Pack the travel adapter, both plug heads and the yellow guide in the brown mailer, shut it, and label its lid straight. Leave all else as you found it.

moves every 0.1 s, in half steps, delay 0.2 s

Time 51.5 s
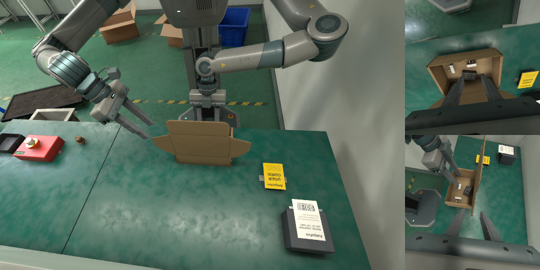C555 R445626343546588494489499401046e357586408 L494657361496594466599500489052e580577383

hold
L493480513501474516503
L484460523503448532504
L476446530506426546500
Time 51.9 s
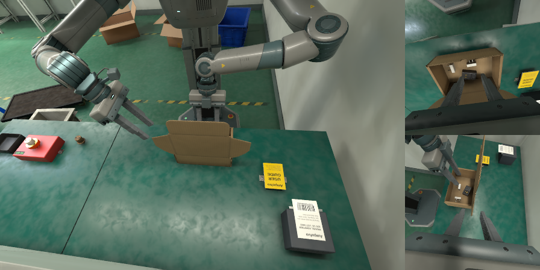C555 R445626343546588494489499401046e357586408 L494657361496594466599500489052e580577383

L475440532506418550504
L479436532506416552500
L485436531504416550504
L498440526504420548500
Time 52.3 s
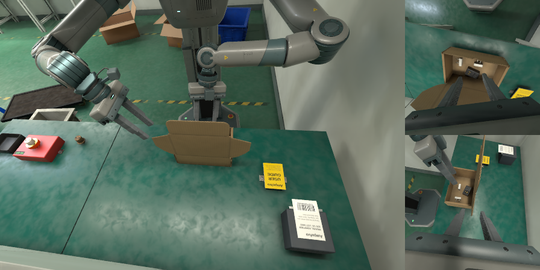C555 R445626343546588494489499401046e357586408 L491650365488593466595521525060e583582386

L510446521506426546503
L525458512506432542500
L541472505505438538505
L558488493503432540500
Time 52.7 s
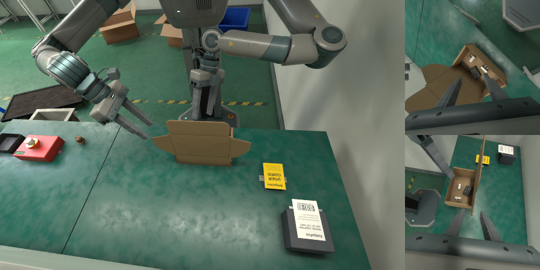C555 R445626343546588494489499401046e357586408 L489639370479589461563543564067e587589390

L573500482504426544504
L582512473504418548500
L587520466504416550504
L593528462504416552500
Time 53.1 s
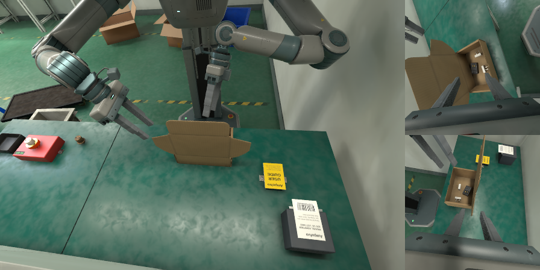C555 R445626343546588494489499401046e357586408 L498636369475585454521551583076e597596399

L597534456504416552504
L602540451504416552500
L608544445504416550505
L615550438504416550500e548530588
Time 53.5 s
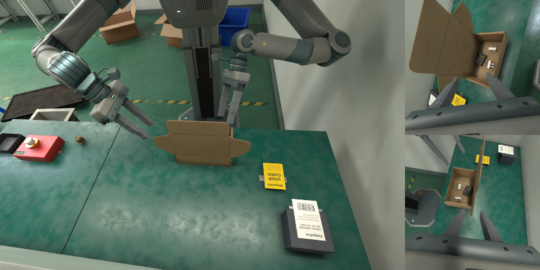C555 R445626343546588494489499401046e357586408 L511640363475580445471548583084e611606415

L621556432504418548506e539524579
L626560423504424546500
L624558419504432542506
L611548416503444534500
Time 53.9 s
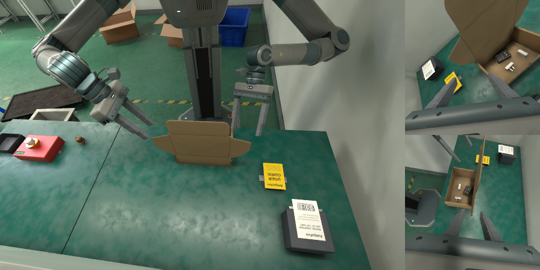C555 R445626343546588494489499401046e357586408 L532649352483575436419526552095e619611431

L594538420502456526503
L566522430501470516500
L544510448501480510500
L521500468
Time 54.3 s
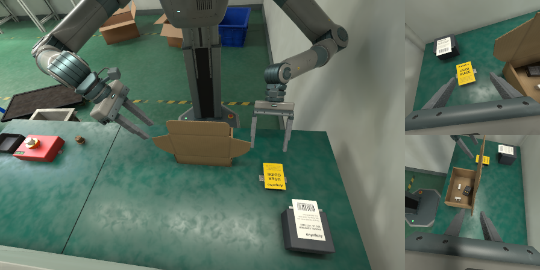C555 R445626343546588494489499401046e357586408 L552658337490574433402505520104e622613438

L509498485498496502500
hold
hold
hold
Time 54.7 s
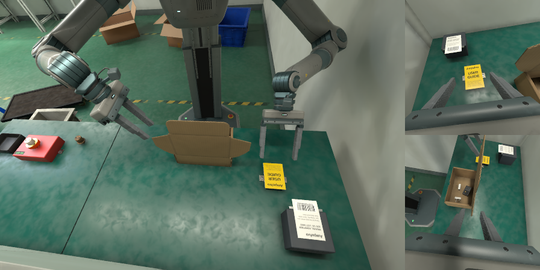C555 R445626343546588494489499401046e357586408 L557660330492574433401500511104e621614437

hold
hold
L498498502
L496498502
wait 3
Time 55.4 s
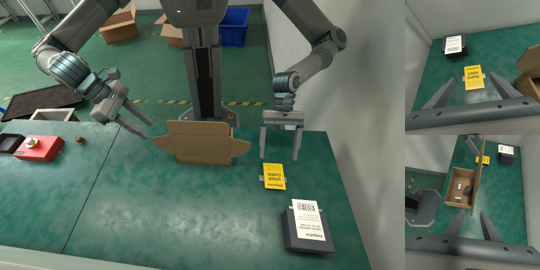C555 R445626343546588494489499401046e357586408 L557660330492573432401500511104e621614437

L499520490
L496542476
L495560468
L495560464e468522481
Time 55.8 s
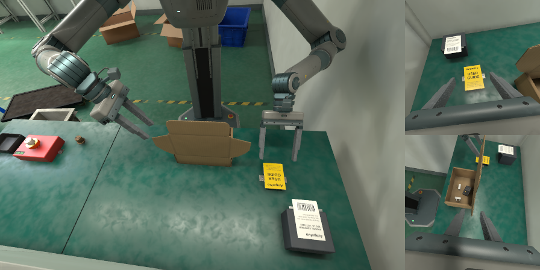C555 R445626343546588494489499401046e357586408 L557662329492573432401500511104e621614437

L495554468
L498546472
L496540476
L498534478
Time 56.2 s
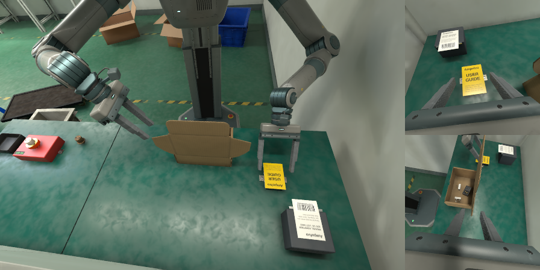C555 R445626343546588494489499401046e357586408 L556672323492573432401500511104e616618435

L497522486
L497510492
hold
L500498502500500500467
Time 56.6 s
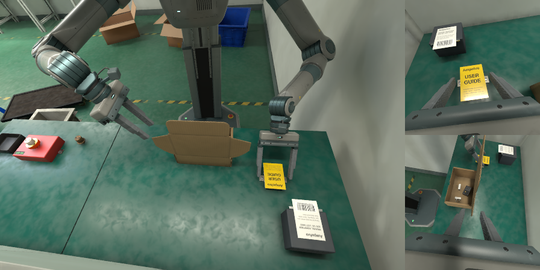C555 R445626343546588494489499401046e357586408 L556678319492573432401500511104e612621433

hold
hold
hold
hold
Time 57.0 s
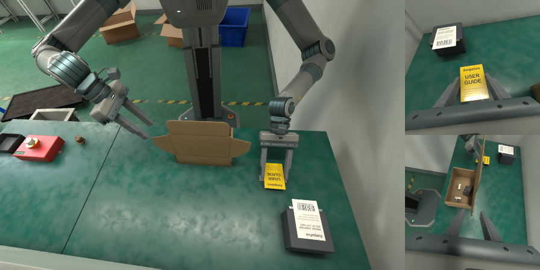C555 R445626343546588494489499401046e357586408 L555678319492573432401500511074e612621433

L500498502500500500497
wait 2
L499466512
L498434526
L492416567502500500500
L481420608504500500500e545476532
L463430632504500500500e535486535
L447438631504500500500e518496525
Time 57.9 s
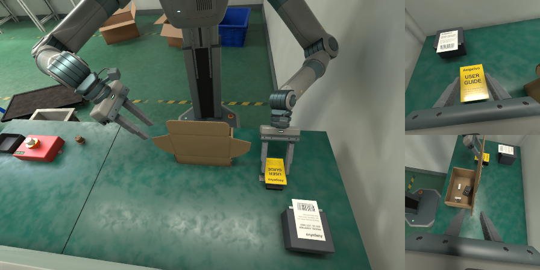C555 R445626343546588494489499401046e357586408 L555670323492574433401500511074e615619434

L439450606504500500500
L434462578504500500500
L419468557506500499500
L396470547
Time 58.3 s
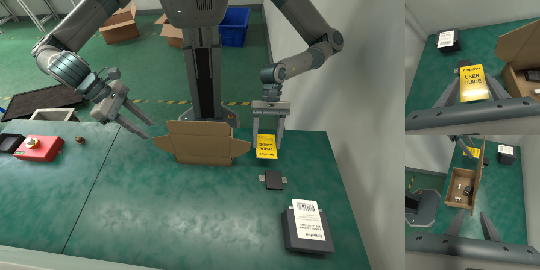C555 R445625343546588494489499401046e357586408 L548659344493575434401500511074e620617439

L369472535506500499500
L350478525e367554419
L338486508506500499500e346548413
L335496498506500499500e340538417
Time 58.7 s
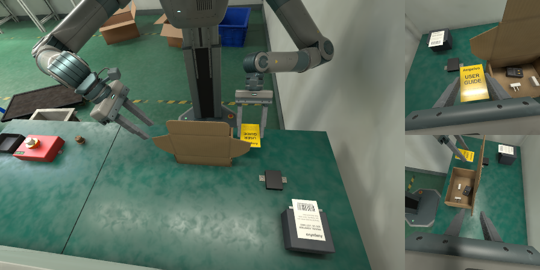C555 R445626343546588494489499401046e357586408 L532654353493577436401500511074e609624433

L347504491506500499500e348528433
L365510491e365520447
L395510493502500500500e397512465
L425510494502500500500
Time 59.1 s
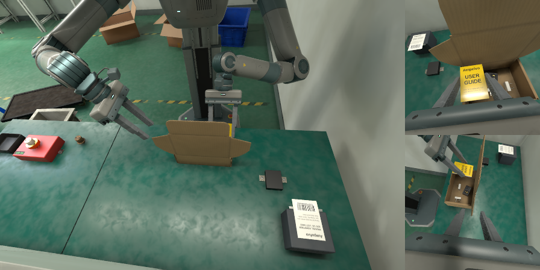C555 R445626343546588494489499401046e357586408 L504653353493579439401500511074e583631419

L458506498
L482502500
hold
hold
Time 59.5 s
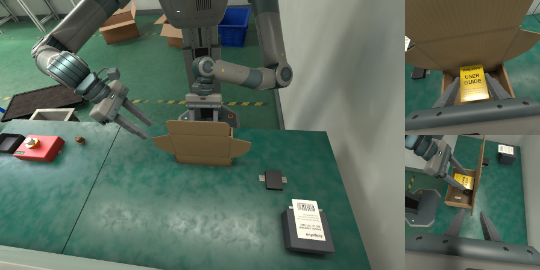C555 R445626343546588494489499401046e357586408 L489655351494580440401500510074e568633414

hold
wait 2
L504498502
hold
hold
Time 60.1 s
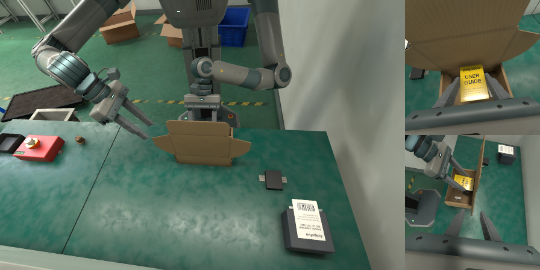C555 R445626343546588494489499401046e357586408 L488655351494580440401500511074e568633414

hold
L504534502
L504568502
L504590504
L504582504
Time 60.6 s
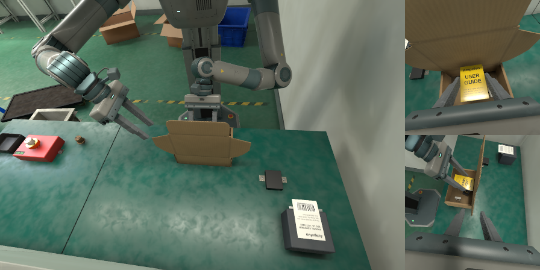C555 R445626343546588494489499401046e357586408 L488656351494580440401500511074e568634415

L504566502
L502550502500500500513e507508515
L502530502
hold
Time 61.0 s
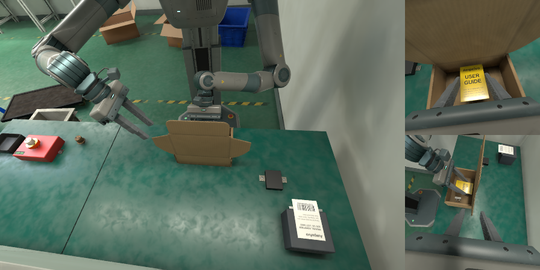C555 R445626343546588494489499401046e357586408 L489671351494580440401500511074e570638421

hold
hold
hold
L500468502
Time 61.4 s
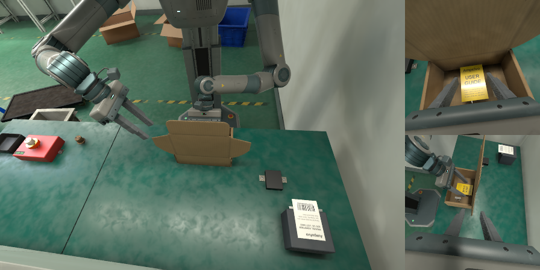C555 R445626343546588494489499401046e357586408 L489675351494580440401500511087e570638422

L500436502
L500406502
L500396502498502500494e492470458
L502404498496504502500e499470460
L504414496494506503486e507472467
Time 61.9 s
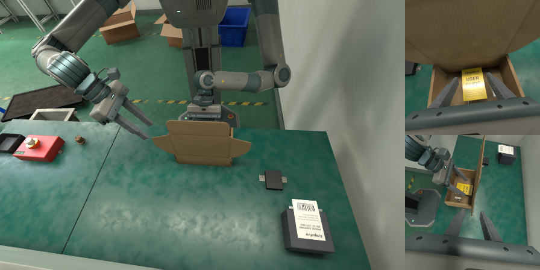C555 R445626343546588494489499401046e357586408 L489667351494580440401500511087e569637419

L504402496488512505500e518470470
L504376498480518506486e528462470
L504354504475522508500e535456465
L503344508473524508486e537450463
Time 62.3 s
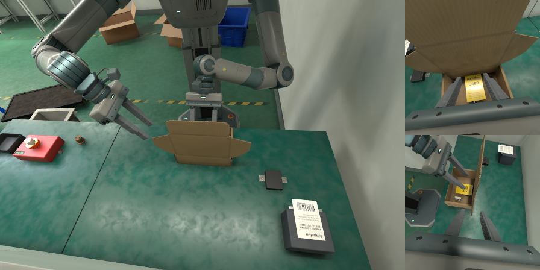C555 R445626343546588494489499401046e357586408 L489653351491579439401499513067e570632414

L503340508473526510500
L500342504473526508488
L499358494475524508500
L499378484479520508488
